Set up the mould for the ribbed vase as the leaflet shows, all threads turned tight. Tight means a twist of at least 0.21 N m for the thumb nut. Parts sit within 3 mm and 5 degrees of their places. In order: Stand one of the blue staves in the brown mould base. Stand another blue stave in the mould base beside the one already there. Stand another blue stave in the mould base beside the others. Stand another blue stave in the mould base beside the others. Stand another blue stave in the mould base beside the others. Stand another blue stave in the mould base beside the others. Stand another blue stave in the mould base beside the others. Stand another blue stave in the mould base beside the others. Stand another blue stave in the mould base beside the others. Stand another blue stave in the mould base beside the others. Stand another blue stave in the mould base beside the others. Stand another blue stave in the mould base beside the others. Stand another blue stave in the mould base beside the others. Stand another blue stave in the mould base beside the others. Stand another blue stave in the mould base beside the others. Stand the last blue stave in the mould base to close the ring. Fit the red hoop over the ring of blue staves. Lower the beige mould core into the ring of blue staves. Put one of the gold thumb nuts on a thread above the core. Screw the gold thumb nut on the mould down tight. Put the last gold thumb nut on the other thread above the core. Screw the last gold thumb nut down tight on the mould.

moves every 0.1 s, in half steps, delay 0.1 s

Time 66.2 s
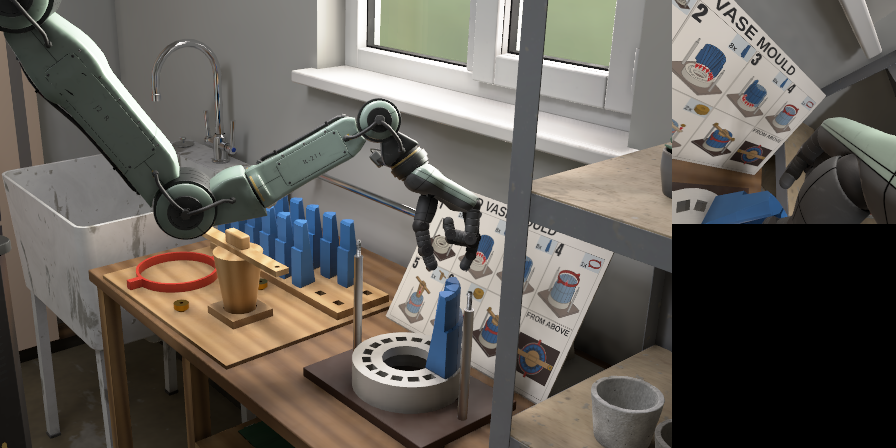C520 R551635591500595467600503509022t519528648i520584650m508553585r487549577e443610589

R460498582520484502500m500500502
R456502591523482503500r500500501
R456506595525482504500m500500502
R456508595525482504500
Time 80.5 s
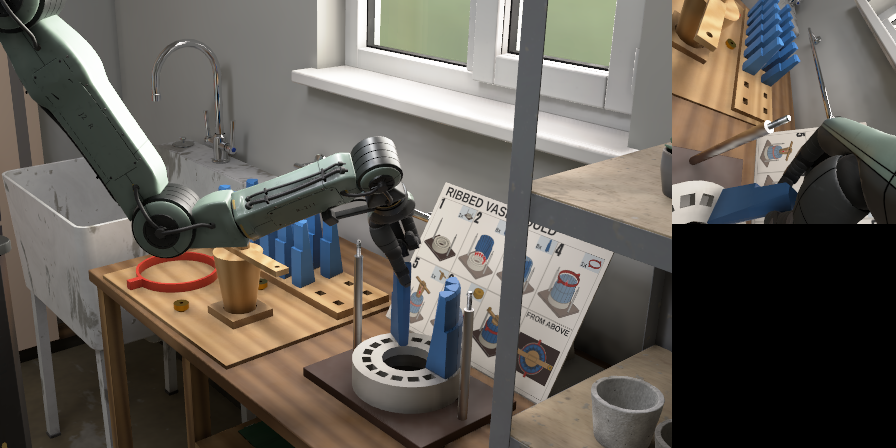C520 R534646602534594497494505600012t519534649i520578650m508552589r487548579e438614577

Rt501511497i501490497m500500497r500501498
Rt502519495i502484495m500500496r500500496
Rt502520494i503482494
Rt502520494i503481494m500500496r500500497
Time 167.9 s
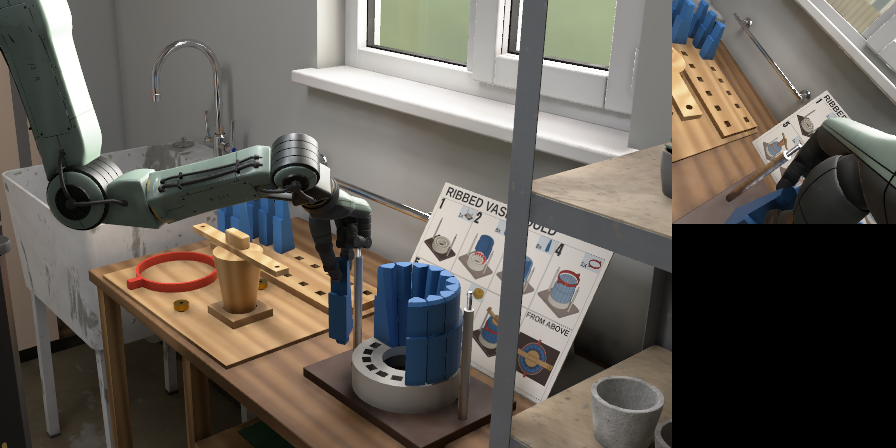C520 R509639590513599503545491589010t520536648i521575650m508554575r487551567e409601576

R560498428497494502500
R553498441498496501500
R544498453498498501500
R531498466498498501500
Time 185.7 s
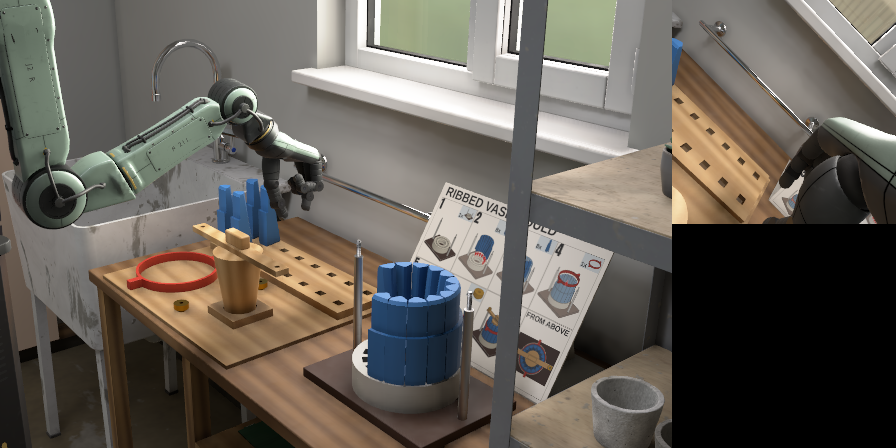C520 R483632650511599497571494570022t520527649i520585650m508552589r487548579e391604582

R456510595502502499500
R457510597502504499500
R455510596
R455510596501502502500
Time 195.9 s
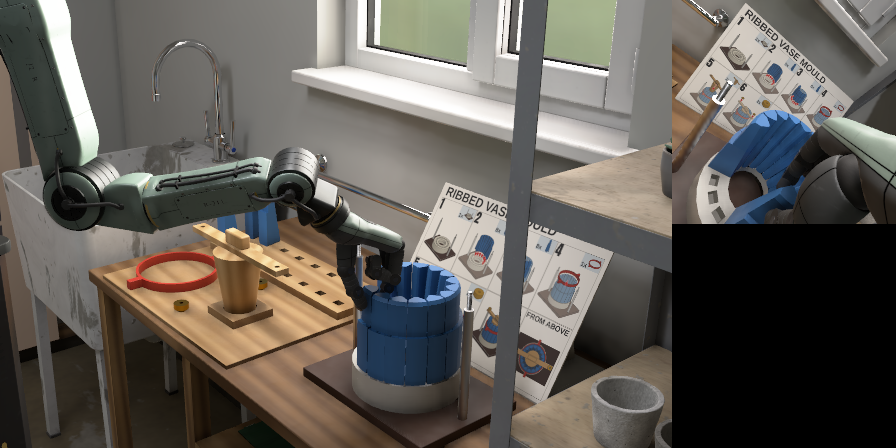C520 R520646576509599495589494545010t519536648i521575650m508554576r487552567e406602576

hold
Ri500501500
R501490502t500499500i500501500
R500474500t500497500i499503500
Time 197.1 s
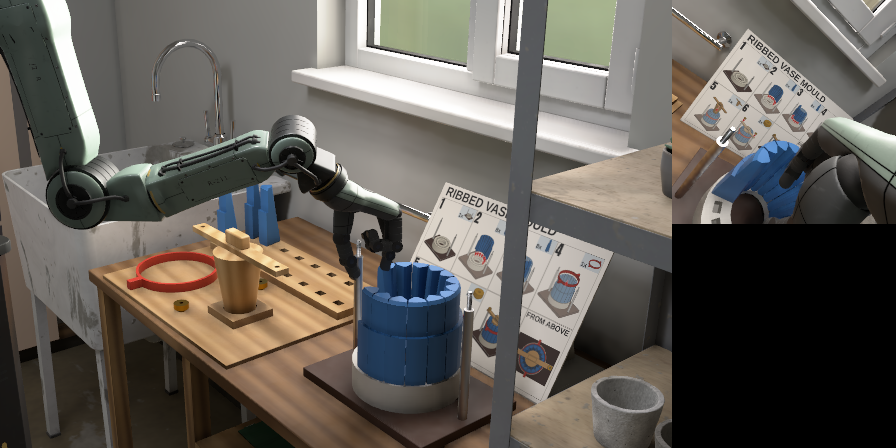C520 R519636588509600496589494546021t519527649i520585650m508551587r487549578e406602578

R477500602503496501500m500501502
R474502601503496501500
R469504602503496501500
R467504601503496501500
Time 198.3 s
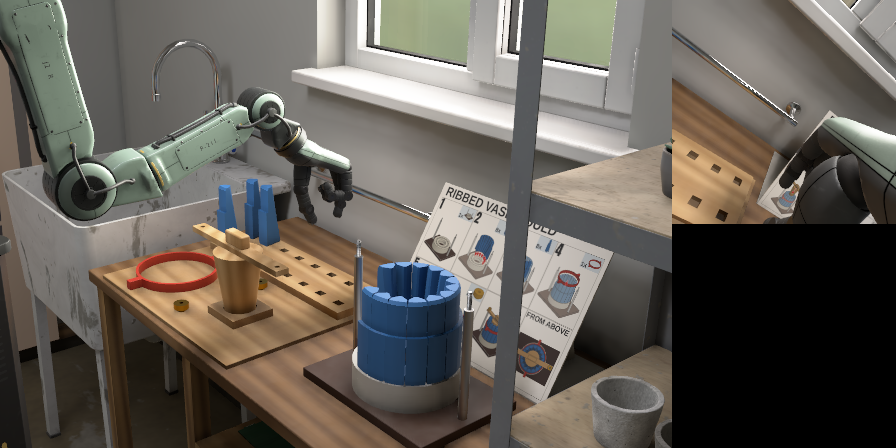C520 R498637655508600499585494553022t519527649i520585650m508552590r487548579e401603589

R460504598
R460504598503496501500
R460504598503496501500
R459504596503494501500
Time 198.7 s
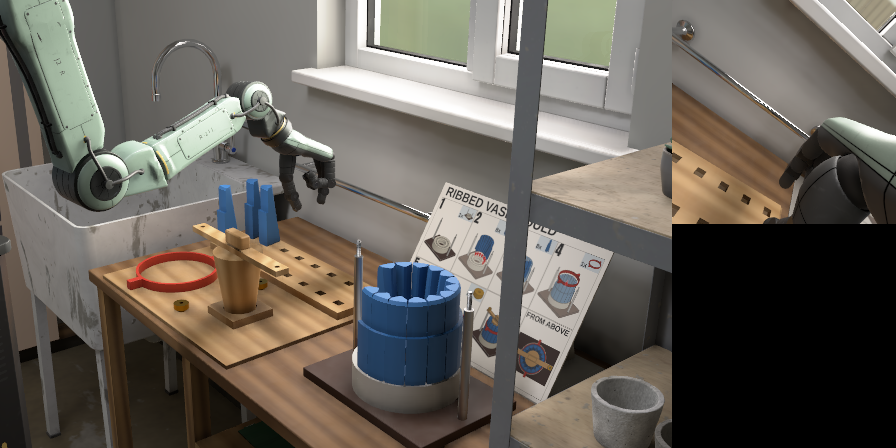C520 R489638677507600500583494556022t519527649i520585650m508552590r487548579e404601596

R459502596
R460502598501496502500
R460504598501496502500
R460504598503496501500
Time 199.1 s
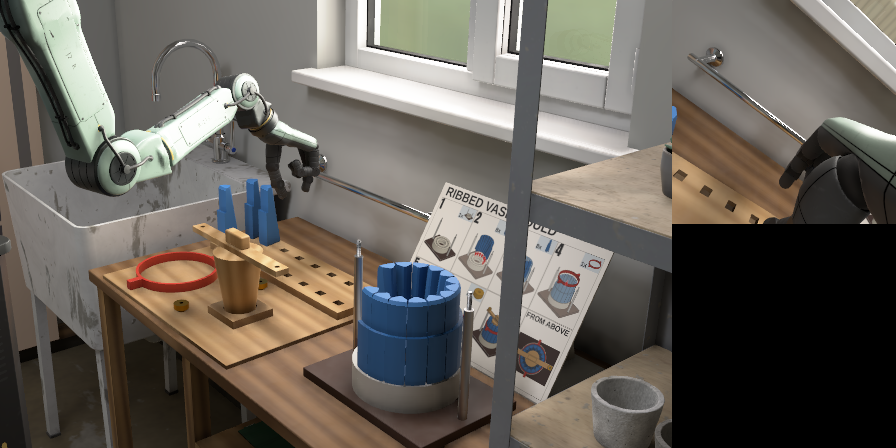C520 R480639699507600501581494558022t519527649i520585650m508552590r487548579e407598607

R460504598504494502500
R459504596
R460506593503496501500
R462508590503496501500
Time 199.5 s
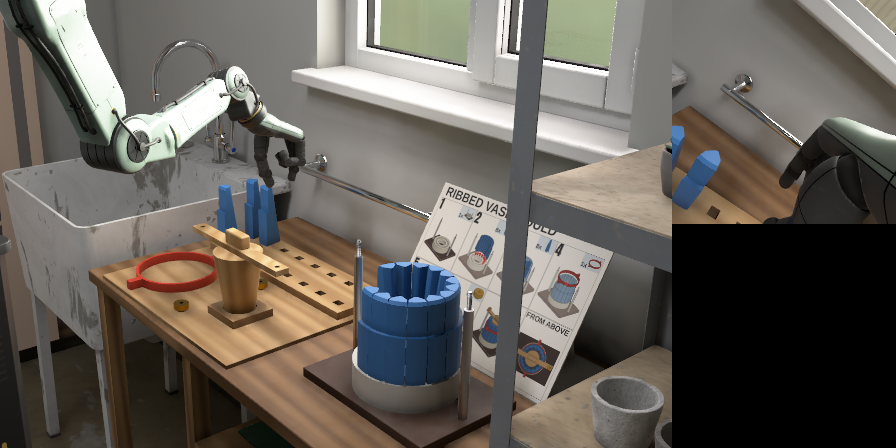C520 R472640721505600502579494561022t519527649i520585650m508552590r487548580e409593621

R469510577503496501500
R475512561
R484518540503498501500
R490518522
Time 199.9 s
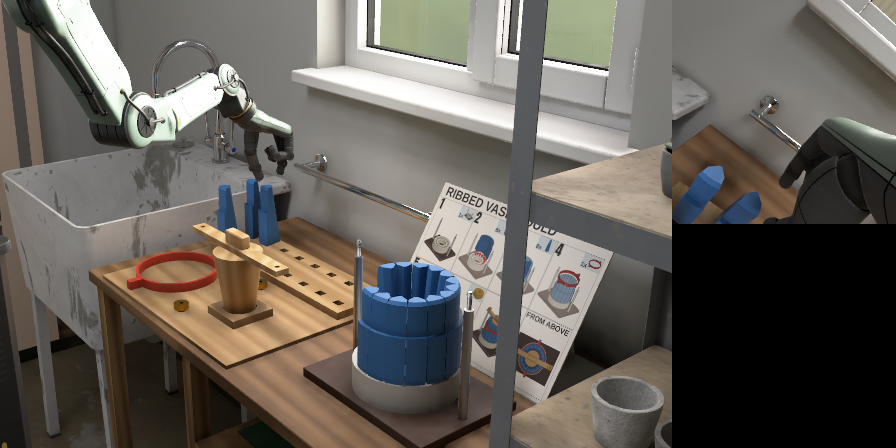C520 R465642739505600503578494563022t519527649i520585650m508552590r487548580e410586634

R498512508
hold
hold
hold
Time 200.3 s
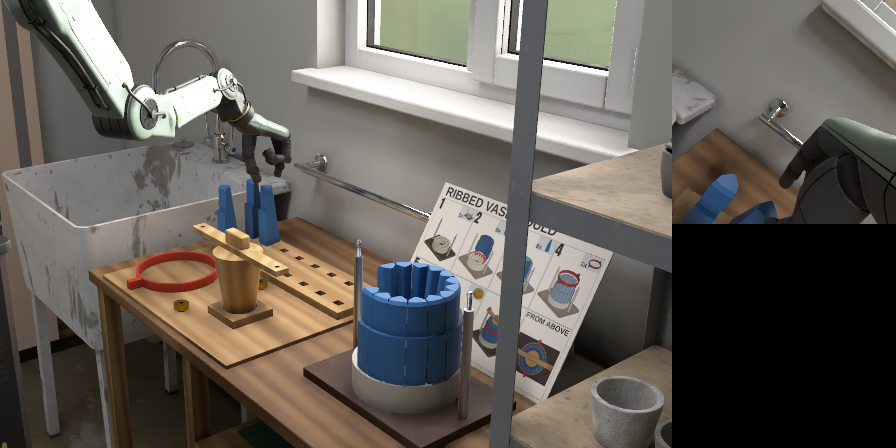C520 R463645742505600504577494563022t519527649i520585650m508552590r487548579e410584637

R502516499
R502532499499498498500t500502500i500497500
R500540500t500505500i500493500
R498540501
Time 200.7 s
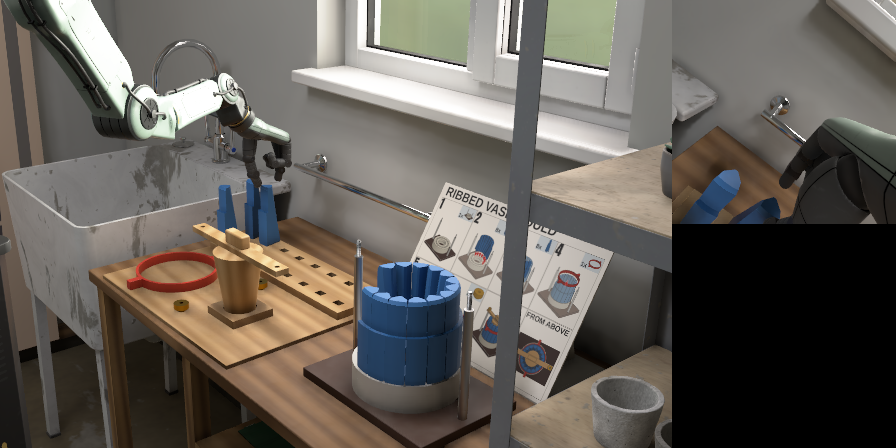C520 R464648742505600504577494563021t519528649i520584650m508552590r487548580e410584637

R500534500t500504500i501493500
R500526500t500504500i501493500
R500514500t500504500i501493500
Rt500500499i500497499
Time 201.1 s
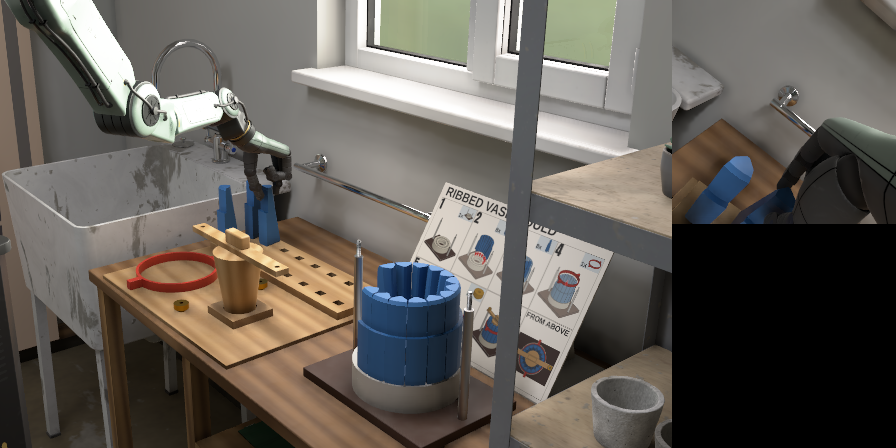C520 R464656742505600504577494564012t519533649i521576651m508552590r487548580e410582638

Rt501508498i501491497m500500498r500501499
Rt502516496i503484495m500499496r500500496
Rt502521494i503480493
Rm500500496r500500496
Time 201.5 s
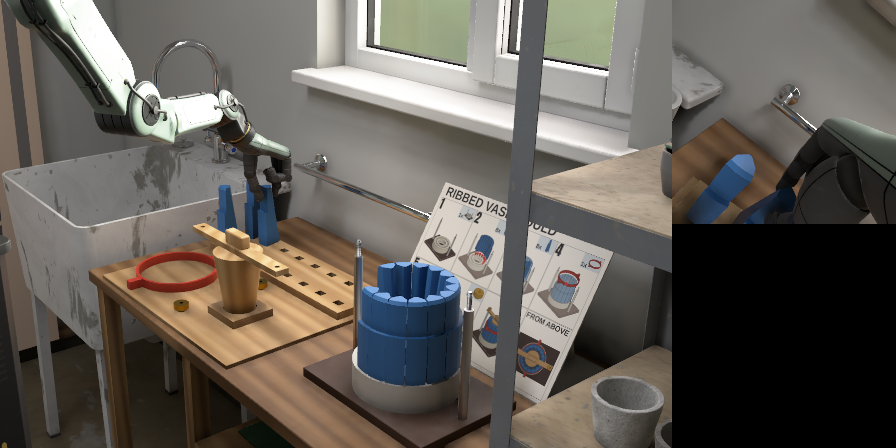C520 R463656742505600504577493564010t519533648i521574650m508552588r487549578e410582638

Rt502521494i503480493m500500496r500500497
Rm500500496r500500497
Rm500500496r500501497
R500500500m500500496r500501497
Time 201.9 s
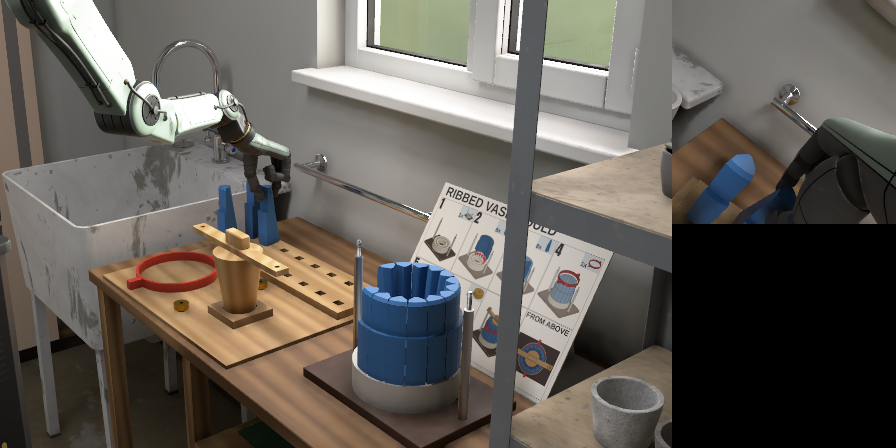C520 R463656742505600504577493564009t519534648i521573650m508552583r487548573e410582638

R500490500
R500480500m500500497r500501497
R500472500
R502470499t503521494m500501498r500501498
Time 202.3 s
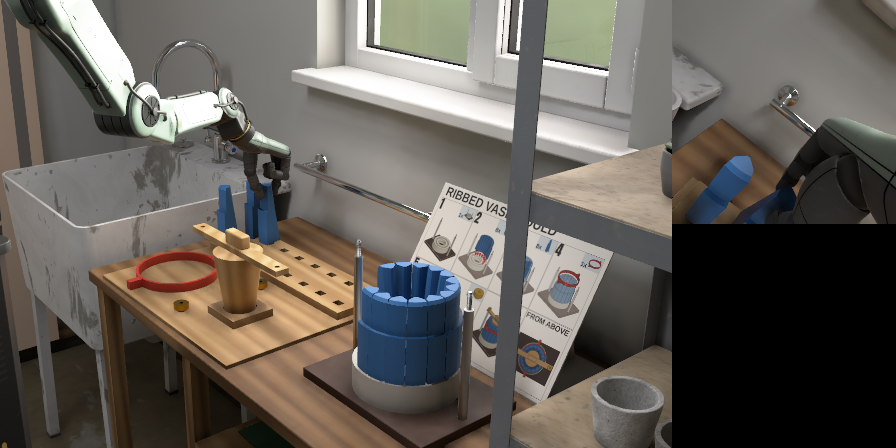C520 R463655742505600504577493564009t519534648i521573650m509552579r487550570e410583638

R503468494500502500500r500502499
R505472485500504500500m500502499
R509480464500508500500
R515486442500514500500
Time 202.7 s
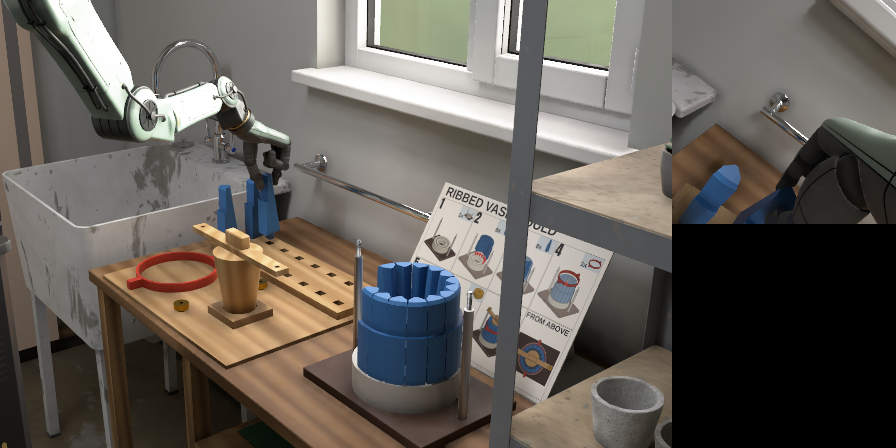C520 R464648740505600504578493563010t519534648i521573650m509553577r487552568e409585635

R520486423500520500500
R525488409500522500500
R526492399500524500500
R527492396500526500500
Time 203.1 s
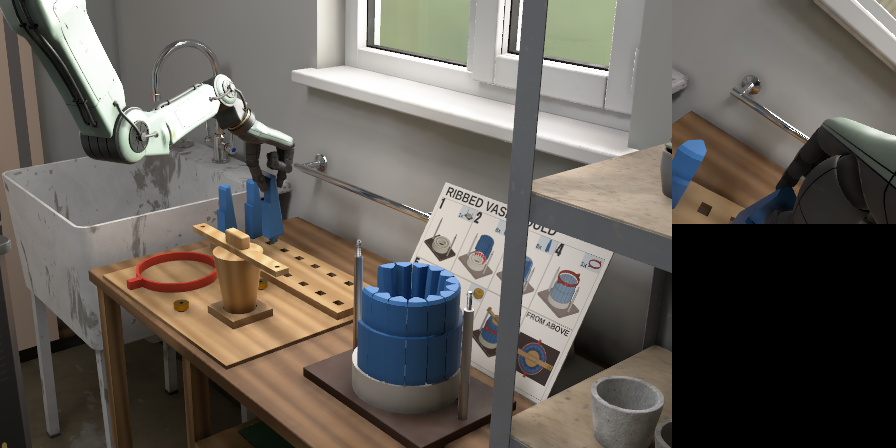C520 R468645724506600504585493551010t519534648i521574650m509554576r487552568e407592623

R530492397500526500500
R530494397499526498500
R529494395499526498500
R527494396500526500500
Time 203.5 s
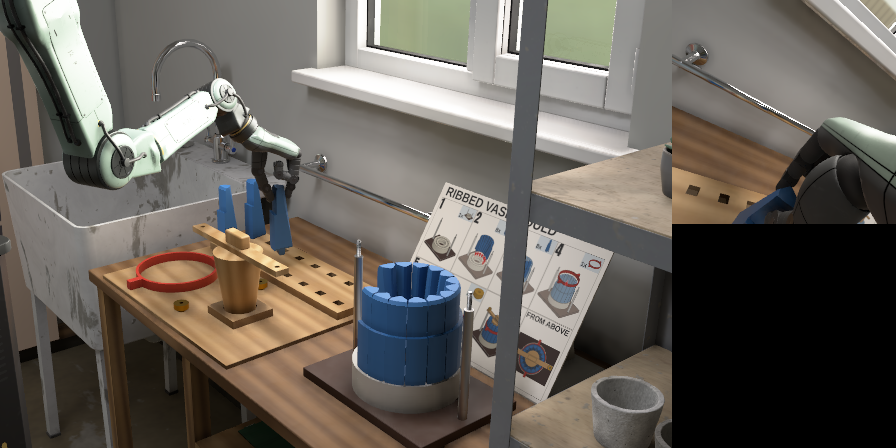C520 R474644701507600504594492534010t519534648i521574650m509554576r487552568e403598609

R529494395500526500500
R529494395499526498500
R527494396499526498500
R528494398499526498500
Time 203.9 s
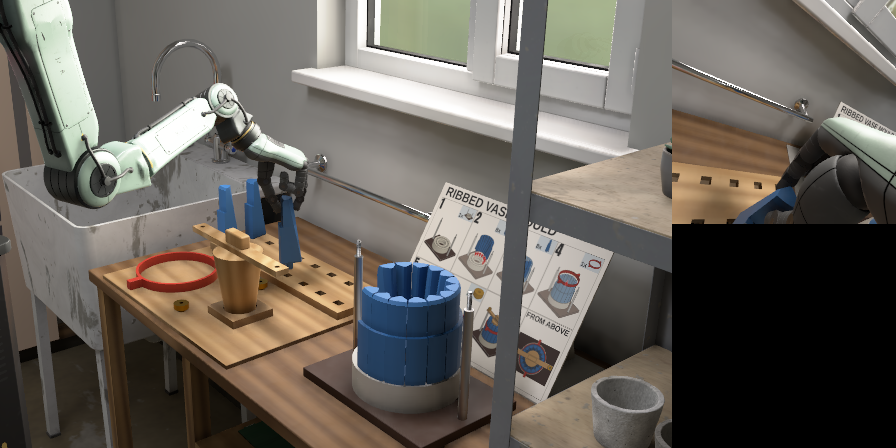C520 R480642678508600503599492515010t519534648i521574650m509554576r487552568e399602596

R529496395497526499500
R529496395497526499500
R527496396499526498500
R527496396499526498500
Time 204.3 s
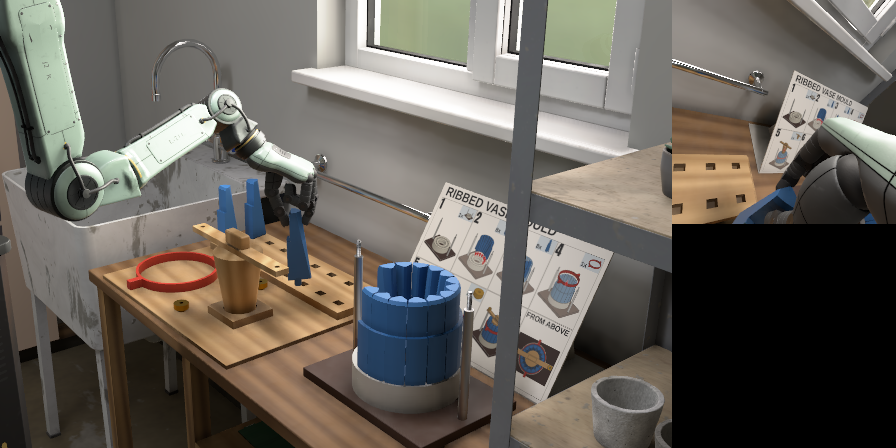C520 R485641655508600502600492496010t519534648i521574650m509554576r487552568e394603587

R527496396499526498500
R527498396500526500500
R531498396498526501500
R538498399497526499500
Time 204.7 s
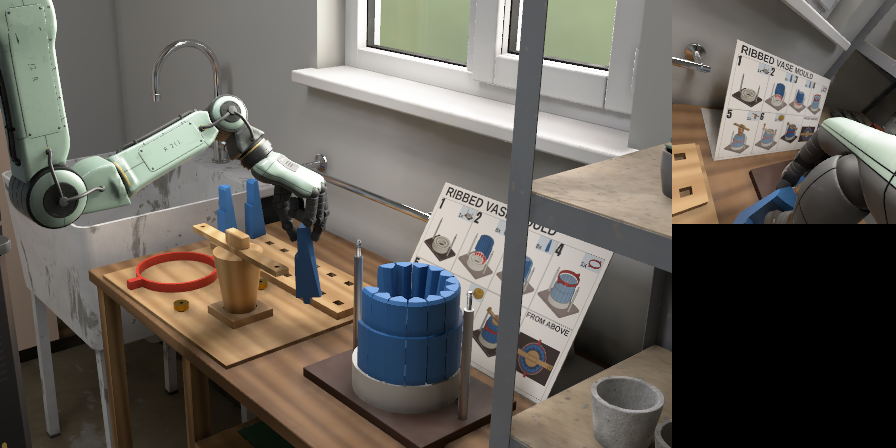C520 R491641632509600501597492476010t519534648i521574650m509554576r487552568e390604581

R547496403497526499500
R555496407497526502500
R566498419497524502500
R573498431497520502500
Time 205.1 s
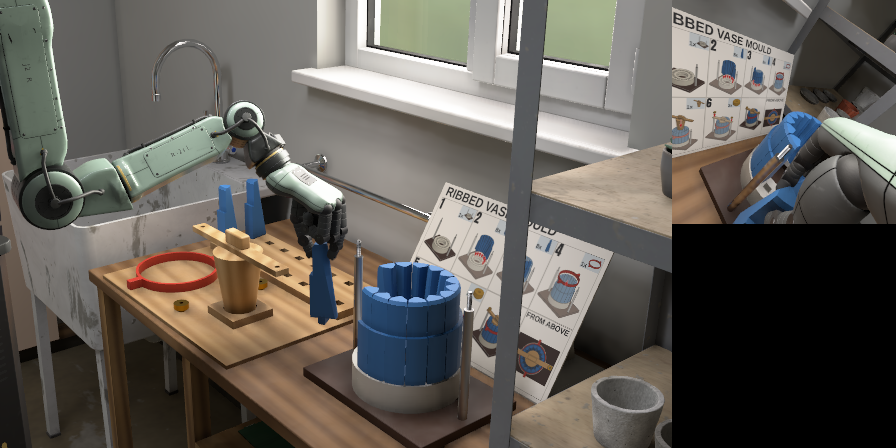C520 R500640610508600499591493458010t519534648i521574650m509554576r487552568e391604581

R571496447498516501500
R561496462498514501500
R547498473497510499500
R534498482497506499500
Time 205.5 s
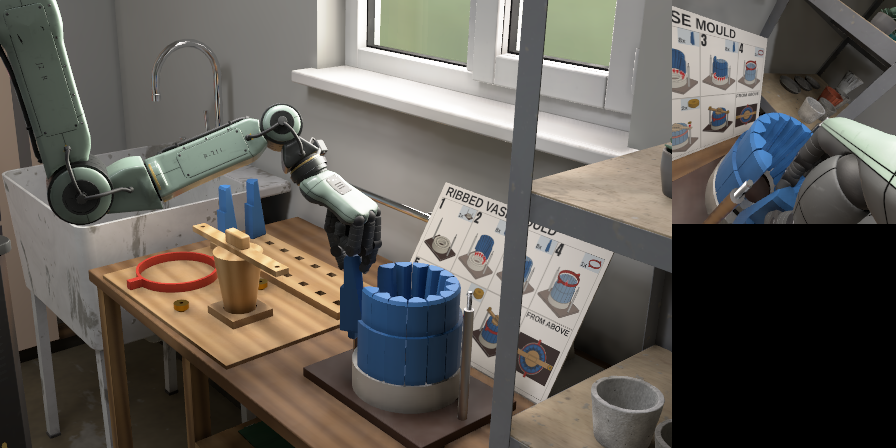C520 R514640597505600498584495447010t519534648i521574650m509554576r487552568e403603585

R523498491500504500500
R515498494500504500500
hold
R502498499499500498500
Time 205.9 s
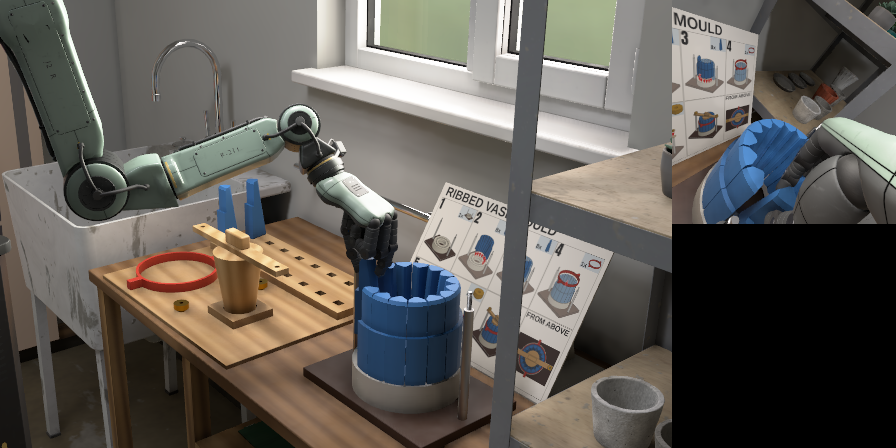C520 R520640594505600497582495443010t519534648i521574650m509554576r487552568e409602586

hold
hold
R502500503500504500500
R506502506500510500500
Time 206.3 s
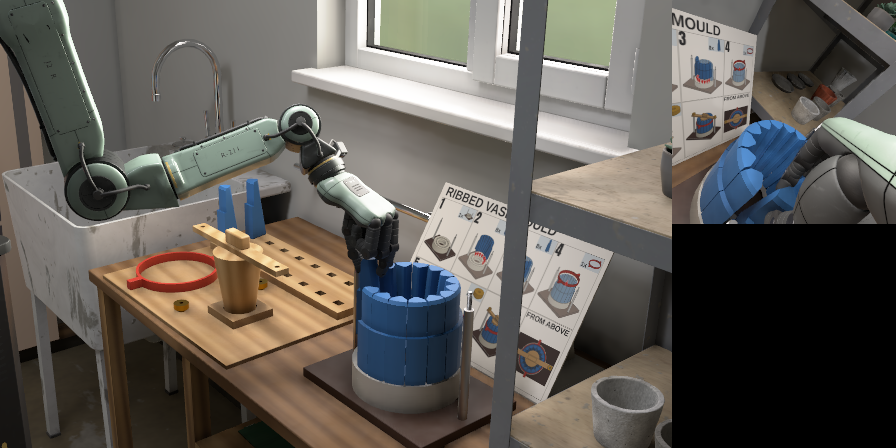C520 R520639594505600497582494443010t519534648i521574650m509554576r487552568e409602586

R508502505499512498500
R508502505499512498500
R506500506500512500500
R506500506500510500500
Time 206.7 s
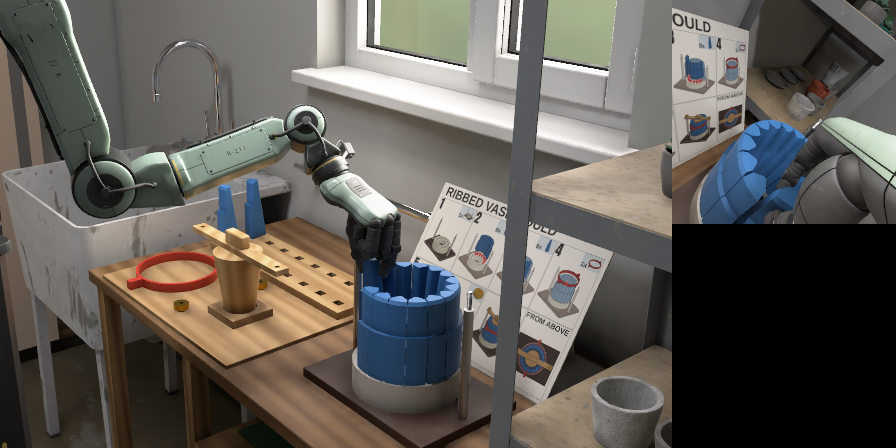C520 R522640595506600496577493437010t519534648i521574650m509554576r487552568e411601587

R504504502500506500500t504521494m500500499
R500506500
R499506498
R500508500
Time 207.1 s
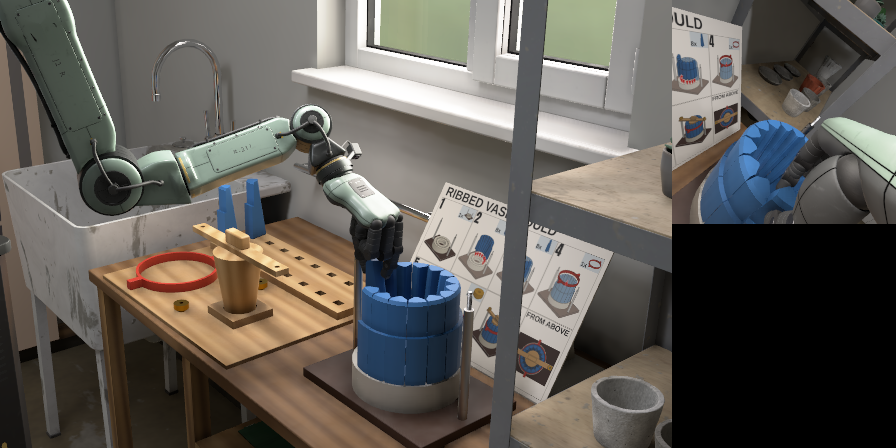C520 R522641596505600496574493433010t520534648i521573650m509554576r487552568e413600588

R500510500
R500508500
R500504500
hold
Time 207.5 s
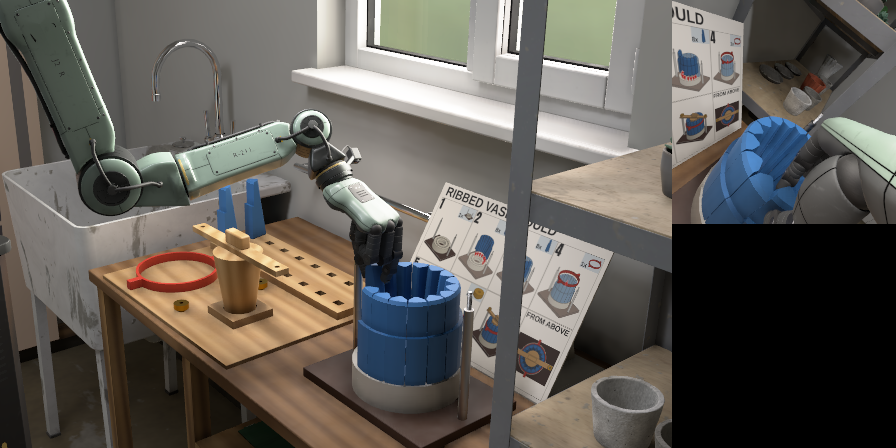C520 R522643596505600496574493433010t520534648i521573650m509554575r487552568e413600588

hold
R499508498502498499500
R499516498t502516496i502485495
R499514498t501505499i501495499
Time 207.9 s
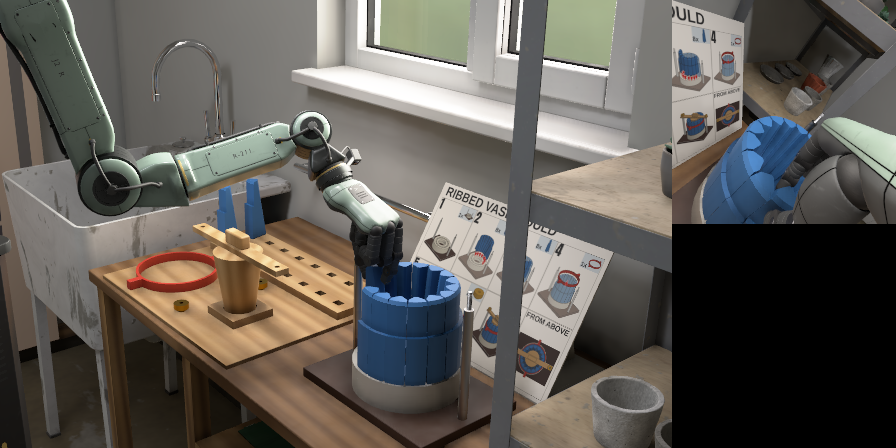C520 R523644596506600496574493434010t520534648i521573650m509554575r487552568e413600588

R500506500t500499500i500501500
hold
R498500501t500499500
R498486501t500499500i500500499
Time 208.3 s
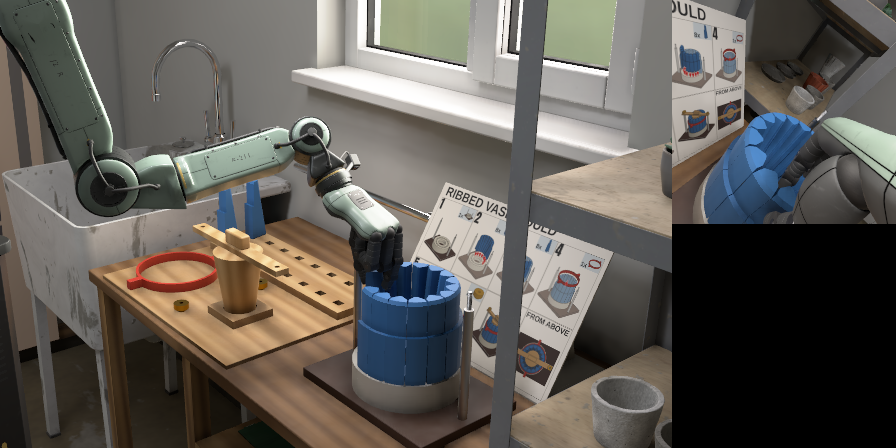C520 R522646596506600496575493434013t520533649i521576651m509554575r487552568e412601588

R500472500t500497500i499502500
R500464500t500494500i499509500m500498503r500498503
R497462502500498500500t500494500i499509500m500499505r500499506
R485460514500494500500t500497500m499499510r500499506
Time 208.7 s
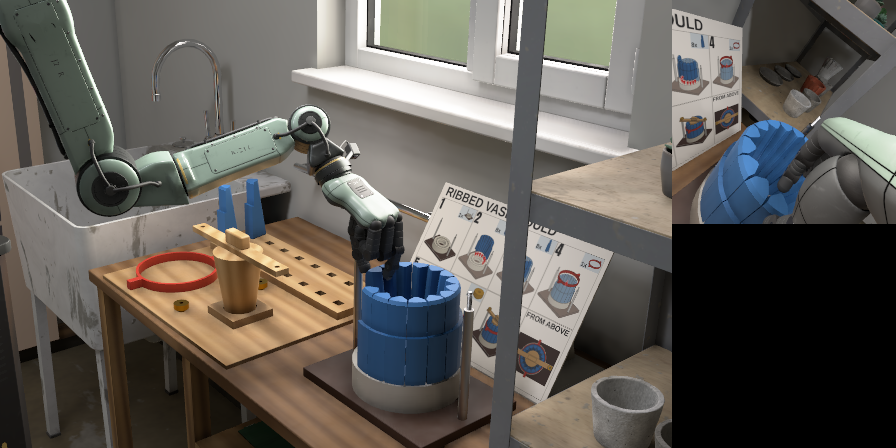C520 R522640596506600496575493434020t520528649i520581650m509553577r487551570e413600588

R471458526498488501500t500501500m499500510r500499507
R455460545498482501500t500501500m500500504r500498505
R443466564498478501500m500500503r500498504
R436476577498474501500i500499500m500500503r500499502
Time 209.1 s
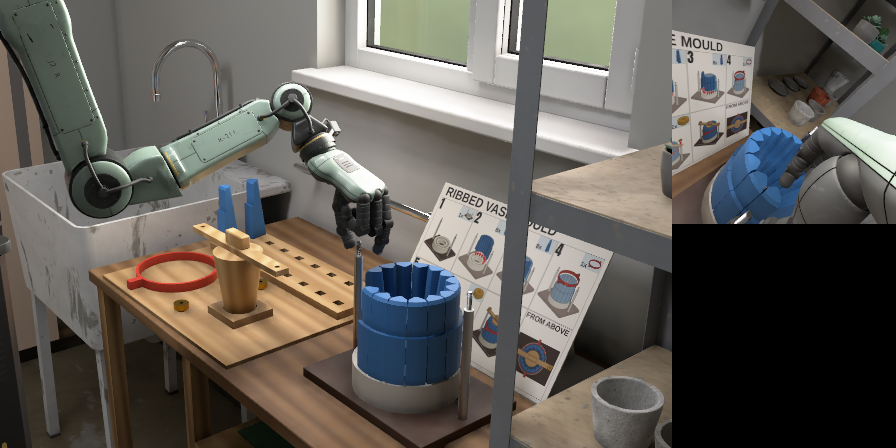C520 R515631603507600496581492442022t520527649i520585650m508552586r487549578e409601588

R437482586498472501500m500500503
R440490591499472503500r500500501
R444498594499472503500
R444504594499474503500
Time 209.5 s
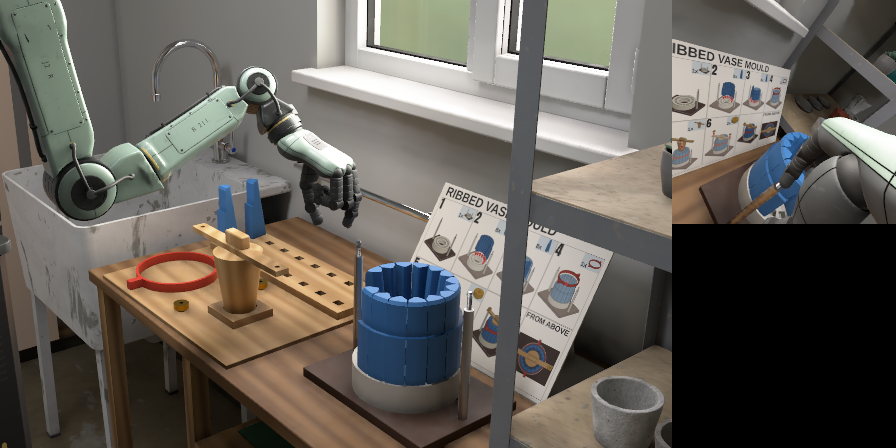C520 R501627623507600496591492460022t520527649i520585650m508552589r487548579e401603588

R445504595501474502500
R446506597501474502500
R448510598499474503500
R450512597499474503500
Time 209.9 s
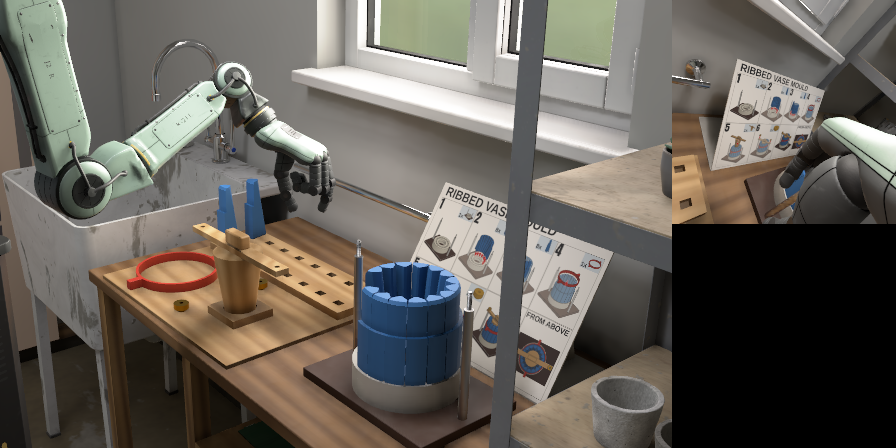C520 R489628644507600496597492479022t520527649i520585650m508552589r487548580e398603590

R450512597501474502500
R448512598500474500500
R448512598498474501500
R448512598499474503500
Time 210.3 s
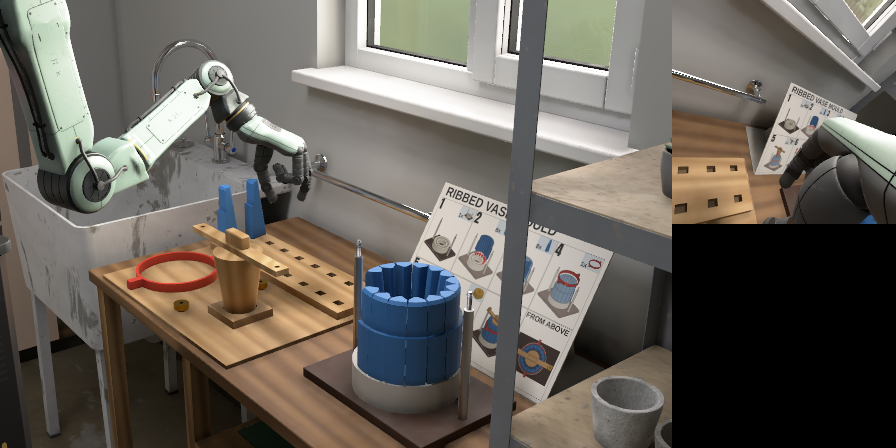C520 R478631665508600495600492499022t520527649i520585650m508552589r487548580e398602594

R448512598501474502500
R450512597500474500500
R450512597500474500500
R448512598501474502500
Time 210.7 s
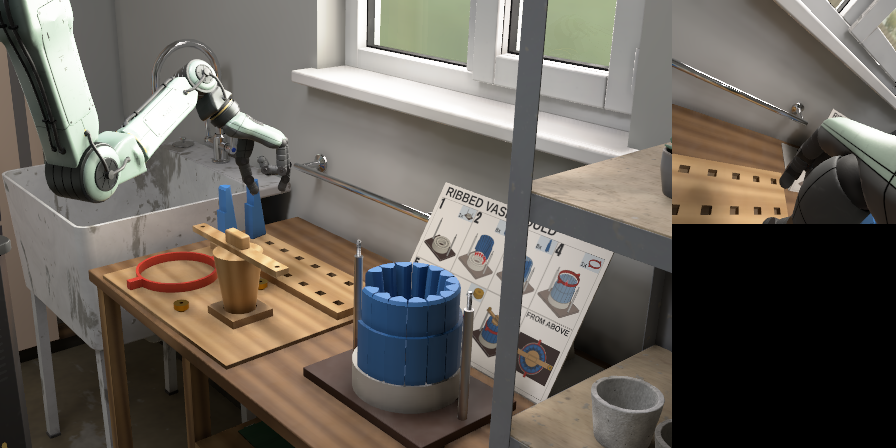C520 R467634686509600495598492518022t520527649i520585650m508552589r487548580e399601602

R447514596499474503500
R448512598500474500500
R450512597500474500500
R449512595500474500500
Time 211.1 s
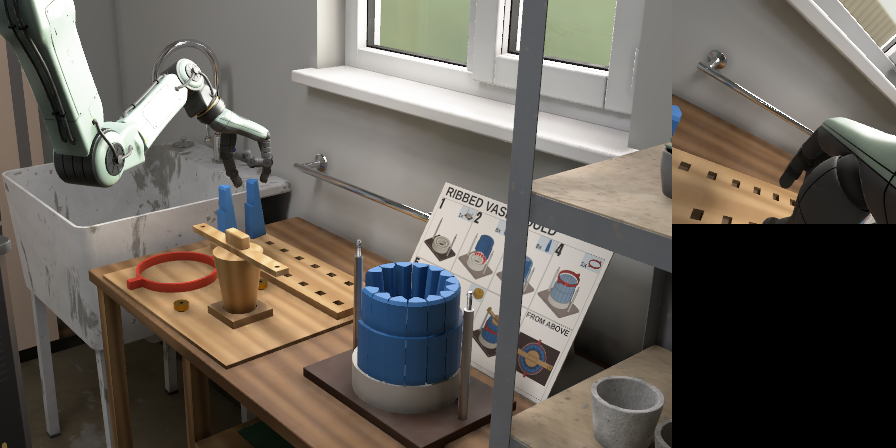C520 R456636708509599496593493537022t520527649i520585650m508552589r487548580e399598612

R450514597500474500500
R449514595500476500500
R452516591501476502500
R460518577501480502500
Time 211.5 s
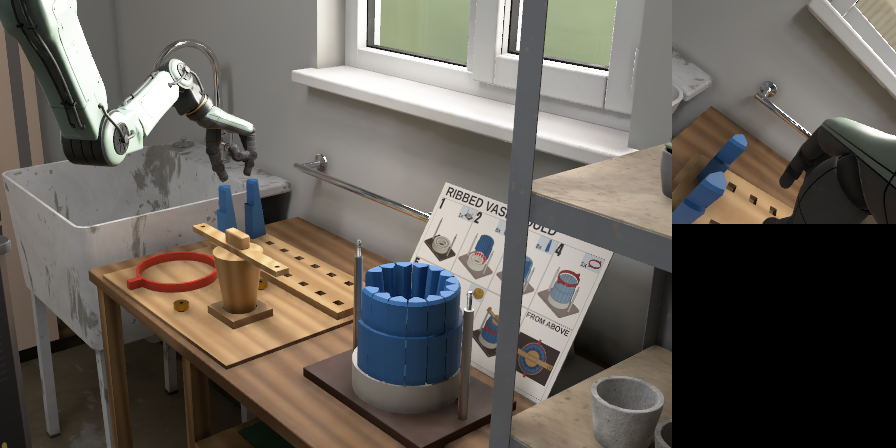C520 R445639729510599496584494554022t520527649i520585650m508552589r487548580e398593625

R468518560500484500500
R478520541502488499500
R489520525503492501500
R496514509
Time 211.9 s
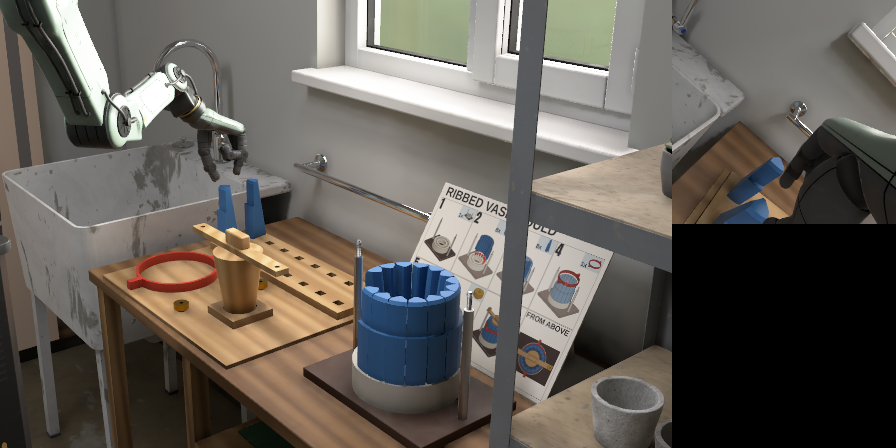C520 R439644741511599497577494563022t520527649i520585650m508552589r487548580e398587635

hold
hold
hold
R502516499
